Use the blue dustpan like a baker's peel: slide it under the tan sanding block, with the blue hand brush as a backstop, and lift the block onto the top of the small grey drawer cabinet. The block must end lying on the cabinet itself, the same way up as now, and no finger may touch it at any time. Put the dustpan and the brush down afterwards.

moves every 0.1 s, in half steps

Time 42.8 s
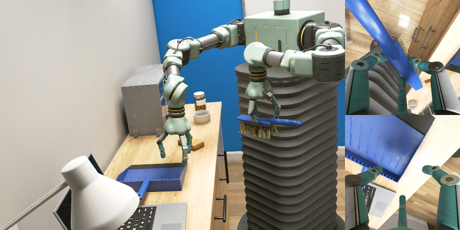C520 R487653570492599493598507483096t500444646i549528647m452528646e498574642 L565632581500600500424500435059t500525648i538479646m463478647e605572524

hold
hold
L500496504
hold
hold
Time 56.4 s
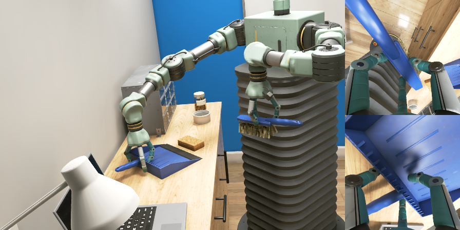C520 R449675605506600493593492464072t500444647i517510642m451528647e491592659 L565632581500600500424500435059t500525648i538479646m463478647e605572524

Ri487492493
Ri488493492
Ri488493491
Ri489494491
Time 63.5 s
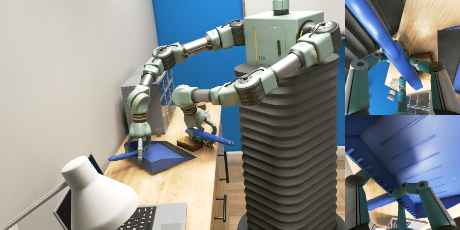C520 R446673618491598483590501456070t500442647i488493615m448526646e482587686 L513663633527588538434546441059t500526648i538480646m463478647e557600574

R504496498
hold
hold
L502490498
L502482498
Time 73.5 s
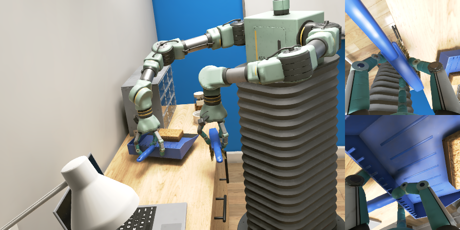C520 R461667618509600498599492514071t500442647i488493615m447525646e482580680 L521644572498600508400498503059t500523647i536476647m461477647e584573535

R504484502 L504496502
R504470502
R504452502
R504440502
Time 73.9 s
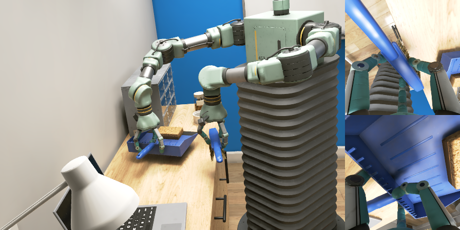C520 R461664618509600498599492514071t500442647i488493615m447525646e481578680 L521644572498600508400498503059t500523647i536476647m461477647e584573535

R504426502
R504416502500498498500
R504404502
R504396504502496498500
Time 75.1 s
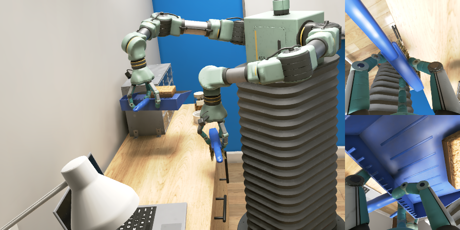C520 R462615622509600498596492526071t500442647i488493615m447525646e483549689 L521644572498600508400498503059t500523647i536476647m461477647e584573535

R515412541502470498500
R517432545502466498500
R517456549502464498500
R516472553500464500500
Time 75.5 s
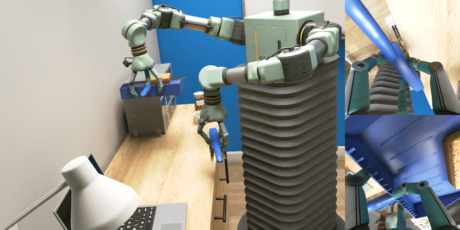C520 R464605628510600500591491540071t500442647i488493615m447525646e485542695 L521644572498600508400497503059t500523647i536476647m461477647e584573535

R516486557500464500500
R518494559502466500500
R518496563502464500500e505492548
R519496568502464500500e506492553
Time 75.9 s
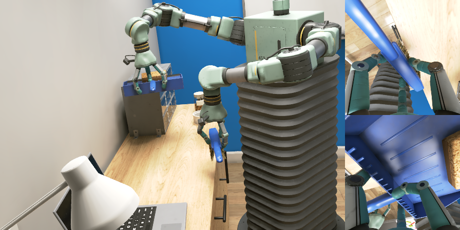C520 R466604639509600502580492560071t500442647i488493615m447525646e485541704 L521644572498600508400498503059t500523647i536476647m461477647e584573535

R519492574500464500500e508492561
R520488578502466498500e512492563
R518482580502468498500
R518480578502472500500
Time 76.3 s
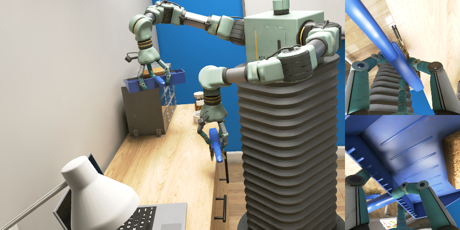C520 R469603651509600503567492573071t500442647i488493615m447525646e487540715 L521644573498600508400498503059t500523647i536476647m461477647e584573535

R515480571502476500500
R516484563502480500500
R512492551502484500500
R509502537502488500500
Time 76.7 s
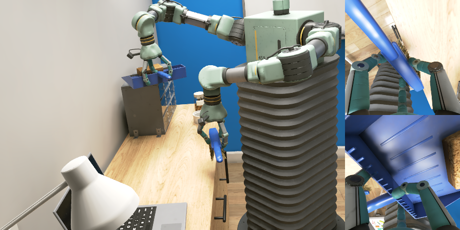C520 R471602661509600504559492580071t500442647i488493615m447525646e490539725 L521644573498600508400498503059t500523647i536476647m461477647e584573535

R506504523
R505502510
hold
hold
hold
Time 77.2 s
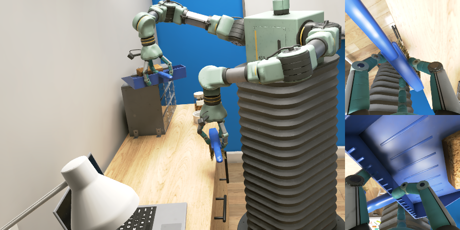C520 R471603663509600504557492582071t500442647i488493615m447525646e490540727 L521644572498600508400498503059t500523647i536476647m461477647e584573535

R504496500498500500500
R504496502496500500500
R502496504492500497500
R502496506488500495500
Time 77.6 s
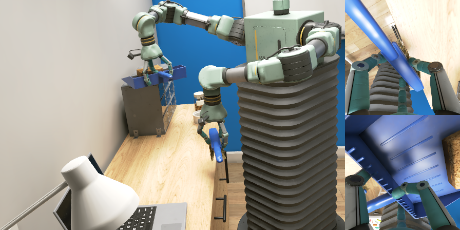C520 R471603663510600501557493582071t500442647i488493615m447525646e490541729 L521644572498600508400498503059t500523647i536476647m461477647e584573535

R500496506484500493500
R500498506480500493500
R500496506480500493500
R499494508480500493500
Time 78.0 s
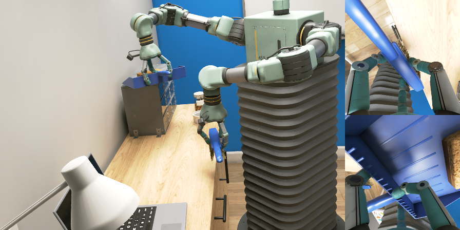C520 R470603664514599491557500582071t500442647i488493615m447525646e491545734 L521644573498600508400498503059t500523647i536476647m461477647e584573535

R499486510481500491500
R499480512481500491500
R499472514481500491500
R499468514480500493500
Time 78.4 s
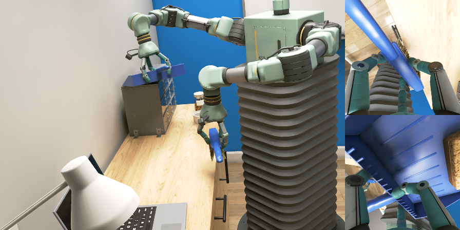C520 R470601666519596479557506582071t500442647i488493615m448525646e493548739 L521644572498600508400498503059t500523647i536476647m461477647e584573535

R499464514480500493500
R497464514481500491500
R497464514481500491500
R497466514483500491500
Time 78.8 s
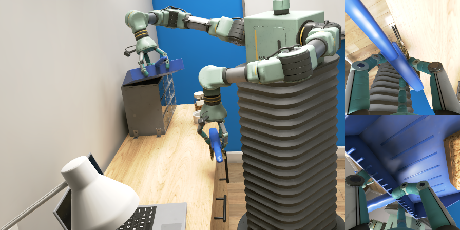C520 R469595668524592469557513581071t500442647i488493615m448526646e495551743 L521644573498600508400498503059t500523647i536476647m461477647e584573535

R499472510484500493500
R501478508
R502484504494500498500
hold
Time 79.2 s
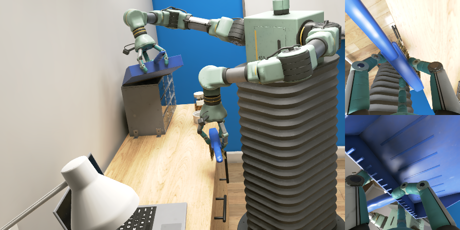C520 R468593669526589463558516580071t500442647i488493615m448526646e496552746 L521644573498600508400498503059t500523647i536476647m461477647e584573535

hold
hold
R504496500
hold
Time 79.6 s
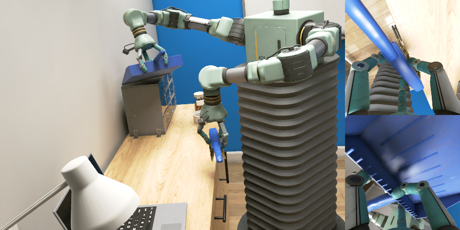C520 R468592669527589463558516580071t500442647i488493615m448526646e496552746 L521644572498600508400498503059t500523647i536476647m461477647e584573535

R504494498 L502496502
R503480488502504502500 L491500507500502500500
R500466474506506502500 L481502515500504500500
R494464449510510505500 L468508524500506500500
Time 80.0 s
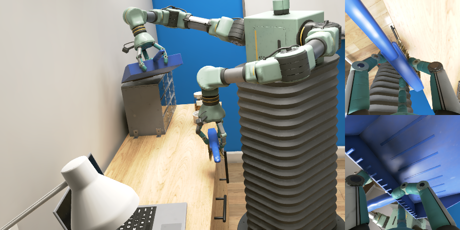C520 R468590667525590463559516579071t500442647i488493615m448526646e495551745 L519644574498600508400498504059t500523647i536476647m461477647e583573536

R489474423516514507500 L458510529500508500500
R485490399520518507500e467450395 L449514534500508500500
R482504384523522510500e467450377 L445516538500510502500
R481516376524524508500e468458363 L445524540500510502500
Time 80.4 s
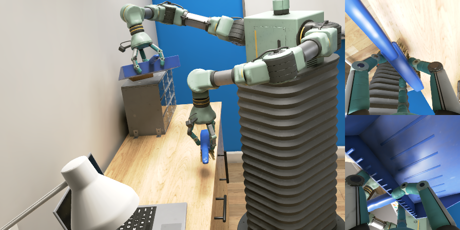C520 R464589651519594471566510574071t500442647i488493615m448526646e491543731 L511647579499600508400498509059t500523647i536476647m461477647e575575542

R481524374524524508500 L447532540500510502500
R481534374522522508500 L458544533
R481544380522522508500 L468554526
R482562390520520505500 L481560517500504502500
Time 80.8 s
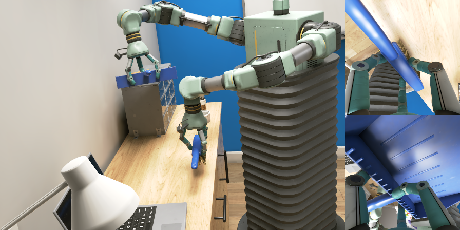C520 R460594634514597480574504567071t500442647i488493615m448526646e486539709 L504653584499600508401498512059t500523647i536476647m461477647e568579549

R485578401518518505500 L491558509
R488594417516514503500 L498552504
R491606433512510503500 L502542502500500500500
R494614449510508503500 L504534502
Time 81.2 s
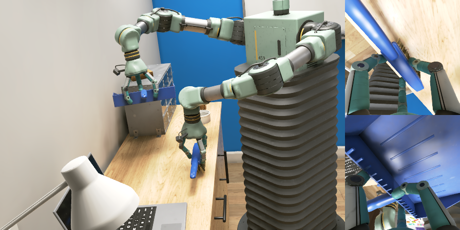C520 R457611619511599488580499560071t500442647i488493615m448526646e484545690 L503664585499600509401498513059t500523647i536476647m461477647e566585552

R495620460508508503500 L504524500
R496622468
R500624474504504500500 L504504500
R501626480504504500500
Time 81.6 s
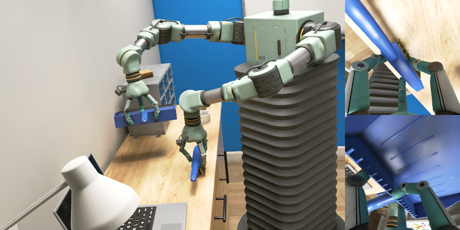C520 R455631614510599491582497558071t500442647i488493615m448526646e482556682 L503666585499600508401498513059t500523647i536476647m461477647e566588553

R501626484
R501628488
R503626490502502502500
R502622494
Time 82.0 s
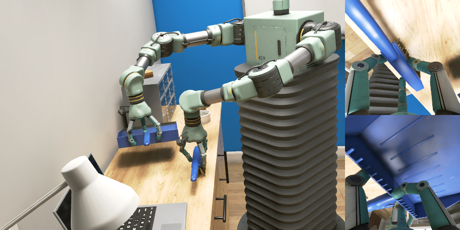C520 R455652612510599492583496556071t500442647i488493615m448526646e482570676 L503666585499600508401498513059t500523647i536476647m461477647e566588553

R504616496 Li502504500m502502499
R504602498 Li503507500m504503499
R504588498 Li503510499m505504498
R504570500 Li502513499m505510498
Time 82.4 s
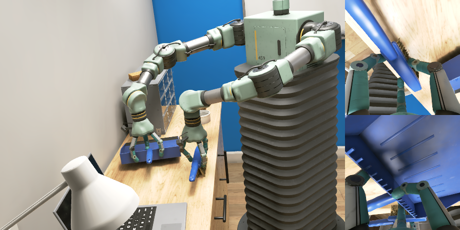C520 R455669611510599492583497556071t500442647i488493615m448526646e484582672 L503666585499600508401498513059t500521646i539476647m464473646e566588553

R504552500 Li499514499m504515498
R506532502 Li497515498m504516498
hold
hold
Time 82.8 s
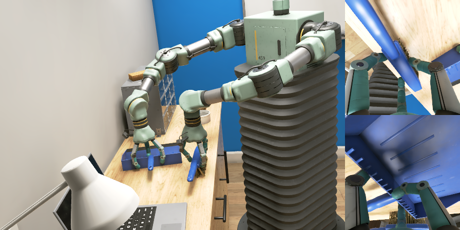C520 R455675611509599492583497556071t500442647i488493615m448526646e485587670 L503666585499600508401498513059t500524647i539479646m464476646e566588553

hold
R504494500502500500500
hold
hold
